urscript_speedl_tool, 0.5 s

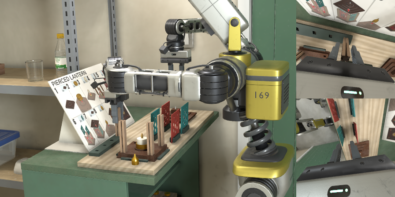R 96 366 1858, 0 100 0, -93 0 37, 29. L -136 491 1791, 0 100 0, 38 0 93, 37. Base. Camera 1440, -1 23 97, 100 4 0

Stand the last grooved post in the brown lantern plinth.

speedl(in_tool([0.000, 0.000, 0.000, 0.00, 0.00, 0.00]), a=5) # right
rq_move(188) # right
speedl(in_tool([0.000, 0.000, 0.016, 0.00, 0.00, 0.00]), a=5) # left
rq_move(255) # left
set_base([0.000, 0.000, 0.000])
